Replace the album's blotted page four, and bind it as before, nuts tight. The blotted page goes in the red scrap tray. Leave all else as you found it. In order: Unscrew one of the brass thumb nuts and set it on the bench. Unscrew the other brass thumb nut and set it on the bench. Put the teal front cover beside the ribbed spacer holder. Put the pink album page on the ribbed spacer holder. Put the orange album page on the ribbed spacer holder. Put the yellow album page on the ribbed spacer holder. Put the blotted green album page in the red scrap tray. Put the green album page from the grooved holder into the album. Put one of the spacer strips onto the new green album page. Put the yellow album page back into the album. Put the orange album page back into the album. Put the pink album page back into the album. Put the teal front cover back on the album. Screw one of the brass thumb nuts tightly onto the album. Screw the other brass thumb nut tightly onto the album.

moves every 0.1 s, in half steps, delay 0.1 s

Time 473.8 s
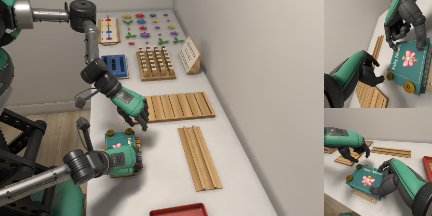C539 R473667402485574566597499522038t518511625i516584625m506544572r490541565l478539558e391615314 L484661429532591526421511560020t515477625i515429625m507456574r490459565l478461559e432605513

L464496494546522459500e512472455
L466496494543522462500
L480498497528514476500
L494502500512504491500
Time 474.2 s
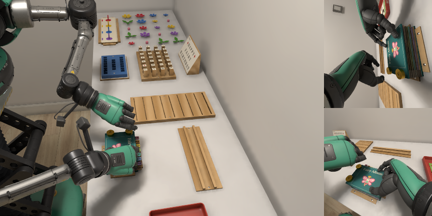C539 R473667402485574566597499522038t518511625i516584625m506544572r490541565l478539558e391615314 L477659429561566544435510575020t515477625i515429625m507456574r490459565l478461559e434600505

hold
hold
L500500500
hold
L500512500
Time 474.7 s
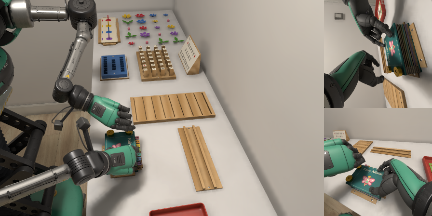C539 R473667402485574566597499522038t518511625i516584625m506544572r490541565l478539558e391615314 L477659429562564546435509575020t515477625i515429625m507456574r490459565l478461559e434600505

L501534498499500502500
L499544497
L498536499
L500522500
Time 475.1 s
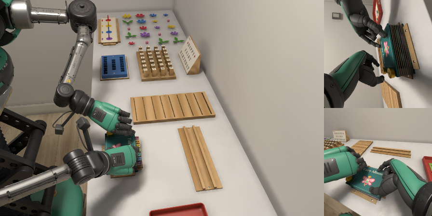C539 R473667402485574566597499522038t518511625i516584625m506544572r490541565l478539558e391615314 L477666429562564546435509575020t515477625i515429625m507456574r490459565l478461559e434605504

hold
L500502500
Lt500496500i500503500
Lt500491500i500508500
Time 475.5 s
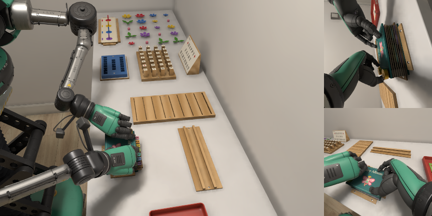C539 R473667402485574566597499522038t518511625i516584625m506544572r490541565l478539558e391615314 L477668429562564546435509575020t515477625i515429625m507456574r490459565l478461559e434605504

Lt500487500i501512500
Lt500494500i501508500
Lt501492497i502508497m499500499r500500499l501500499
Lt502479492i503519492m500500497r500500497l501500498
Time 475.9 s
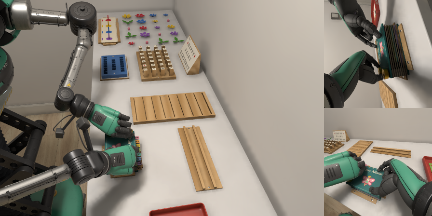C539 R473667402485574566597499522038t518511625i516584625m506544572r490541565l478539558e391615314 L477667429562564546435509575010t515471625i515435626m507456574r490459565l478461559e434605504

Lt504468485i506530485l501500497
Lt504467485i506530486m500500497r500500497
Lt503469487i505528488m500500497r500500497l500500498
Lt504467485i506531486m500500497l500500498
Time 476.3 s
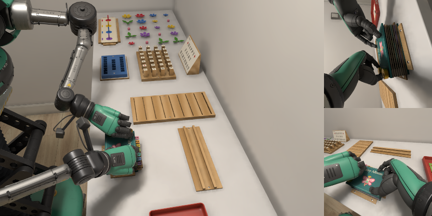C539 R473667402485574566597499522038t518511625i516584625m506544572r490541565l478539558e391615314 L477668429562564546435509575008t515469624i515437625m507456570r490459562l479461556e434605504

Lm500500497r500500497l500500498
Lm500500497l501499498
Lm500500497r500499497l501499498
hold
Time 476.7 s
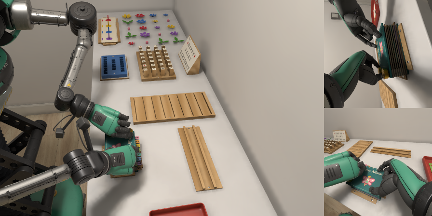C539 R473667402485574566597499522038t518511625i516584625m506544572r490541565l478539558e391615314 L477668429562564546435509575008t515469624i515436625m507456566r490459559l479460554e434605504

Lm500500497l500500498
L503500499499502502500m500499498r499499498l499499498
L502500501499512502500e499486515
L501502503500524500500
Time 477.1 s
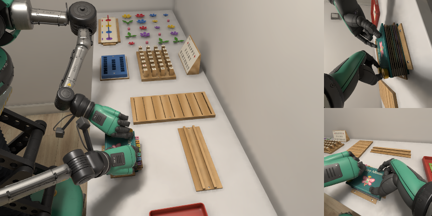C539 R473667402485574566597499522038t518511625i516584625m506544572r490541565l478539558e391615314 L477667429563564543438509578008t515469624i515437625m507455563r490458556l478459551e433604505

L501502503500530500500
L499502502500532500500
L499502502500532500500
L499502502499530502500
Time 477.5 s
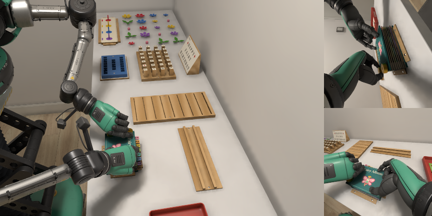C539 R473667402486574566597499522038t518511625i516584625m506544572r490541565l478539558e391615314 L477667429571564531454509588007t516468624i515436625m507455563r490458556l478458551e432602511

L500502500499520502500e494486523
Lt501470487i506532485m500500499r500499500
hold
hold
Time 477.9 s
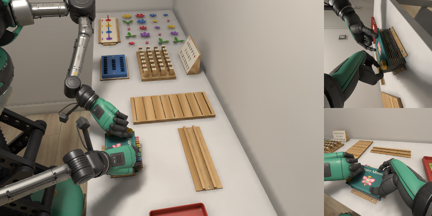C539 R473667402486574566597499522038t518511625i516584625m506544572r490541565l478539558e391615314 L477667430573564523463508593007t517467623i515436625m507455563r490457556l478458551e431599517

L503502499498516499500
L502502501498528499500
L501502503500532500500
L501502503500534500500t500470487i507533484
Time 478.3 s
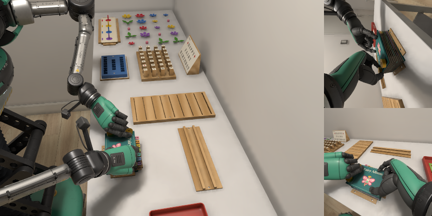C539 R473667402486574566597499522038t518511625i516584625m506544572r490541565l478539558e391615314 L477667430575564514475509596007t518467623i515436625m507455562r490457556l478458551e430598520

L502502501498534499500
L507500505498532499500e486488527
L511502504500520500500t501469486i506528486e493490514
hold
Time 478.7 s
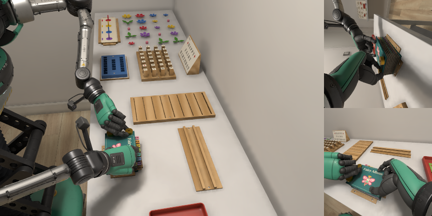C539 R473667402486574566597499522038t518511625i516584625m506544572r490541565l478539558e391615314 L475667429576565496498509600005t517467623i516440624m507455562r490457556l478458551e426595527

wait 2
Lt500484495i503515495
Lt500501500i500501500
Li500499500
Lt500501500i500499500
Lt499501500i500498500
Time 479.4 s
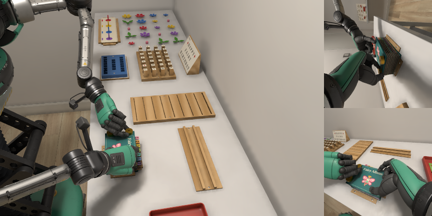C539 R473667402486574566597499522038t518511625i516584625m506544572r490541565l478539558e391615314 L476667429576565495498509600008t518470624i516438624m507455562r490457556l478458551e426595527

Lt499502500i500497500
Lt498510500i499489500m500501504r500501502l501502502
Lt497512500i499486500m500501506r500502506l501503503
Li499486500r500501505l501502505
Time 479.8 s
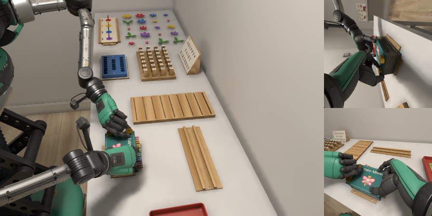C539 R473667402486574566597499522038t518511625i516583625m506544572r490541565l478539558e391615314 L477668430576565496498509600021t516478624i515428624m507456566r490459558l478460553e426596527

Lt499503501i500496501m499500506r500501503
R499492497t497499500i499501501m500500501l501500501 L500484500t499504501i500497501m499500506r500500502
R498462495t497495500i499505501r500500501 L499456502t500508501i501494501r500500502l500500502
R496432482t498490500i499509500m500500502 L491432514t500508500i500493500m500500503r500500502
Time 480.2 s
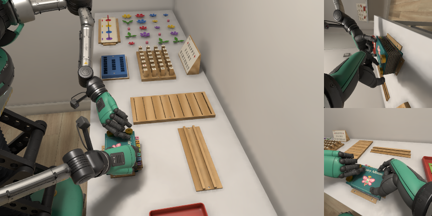C539 R473664401485574565597500522040t515509625i515585626m506543573r490541565l479539559e391612314 L477664430576565496498509600032t515485625i515421626m506456573r490459563l479461557e426592528

R488418462t500490500i500509500l500500501 L475418534r500500502l500500502e468428537
R483414445 L464414549r500500502e453420549
R483412441 L457416555l501500502
R487416442 L460420554
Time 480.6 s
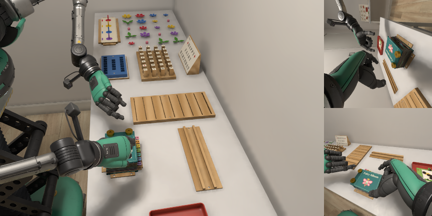C539 R470646391485575565598500522054t515500625i515594626m506543574r490541566l479539560e384588312 L470645438577564495498510600039t515490625i515416625m506456574r490459565l478461559e416577538

R486430449 L464434549502500501500r500501501
R491452465 L476454532
R497480484 L489480513
L499496504
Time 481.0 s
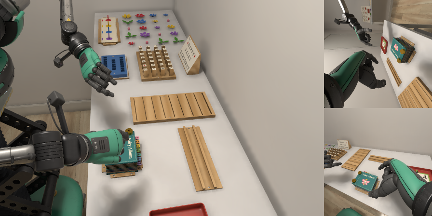C539 R468635383485574565598500522055t515499625i515594626m506543574r490541566l479539560e378580312 L464635445577564495499509600040t515491625i515416625m506456574r490460566l479461560e406569544

R502502501
hold
hold
hold
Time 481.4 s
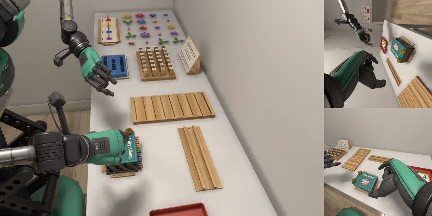C539 R468635383485574565597500522055t515499625i515594626m506543574r490541566l479539560e378580312 L464635445576564495498509600040t515491625i515416625m506456574r490460566l479461560e406568544

R498498499
hold
L499500502
R499500502
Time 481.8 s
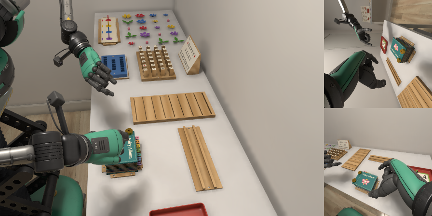C539 R468635383485574565597500522055t515499625i515594626m506543574r490541566l479539560e377580312 L464635446576564495498509600040t515491625i515416625m506456574r490460566l479461560e405568544

hold
hold
hold
hold
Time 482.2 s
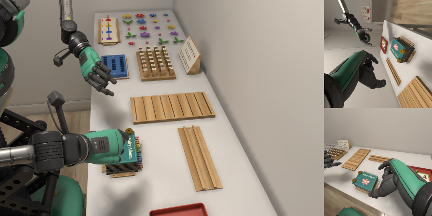C539 R468635384485574565597500522055t515499625i515594626m506543574r490541566l479539560e378580312 L464635446576564495498509600040t515491625i515416625m506456574r490460566l479461560e405569544

hold
hold
hold
hold
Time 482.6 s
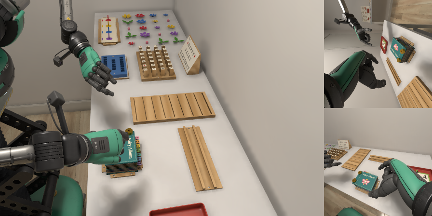C539 R468635384485574565597500522055t515499625i515594626m506543574r490541566l479539560e378580312 L464635446576564495498509600040t515491625i515416625m506456574r490460566l479461560e405569544

hold
hold
hold
hold
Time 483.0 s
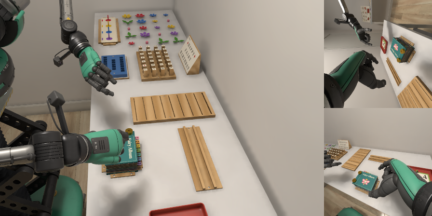C539 R468635384485574565597500522055t515499625i515594626m506543574r490541566l479539560e378580312 L464635446576564495498509600040t515491625i515416625m506456574r490460566l479461560e405569544

done
